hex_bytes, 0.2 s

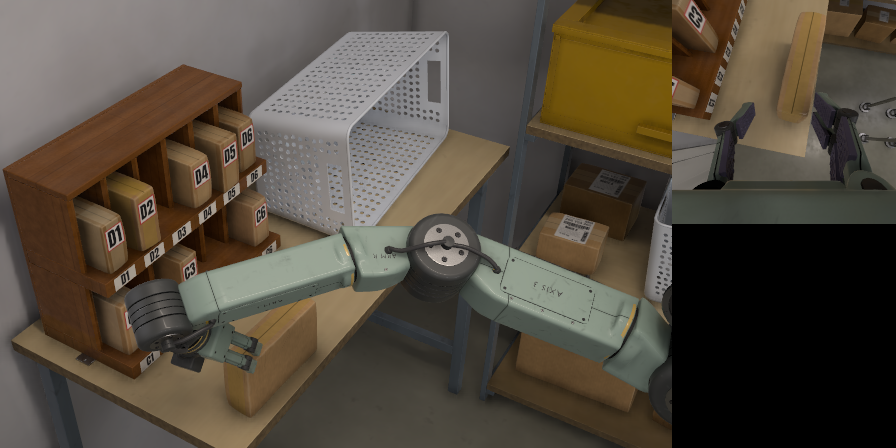R -157 899 926, 21 79 58, 94 1 -35, 74. Base. Camera 1037, 0 59 81, 100 -1 0

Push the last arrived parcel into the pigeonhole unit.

88280E80C93A82E6A562E800800800
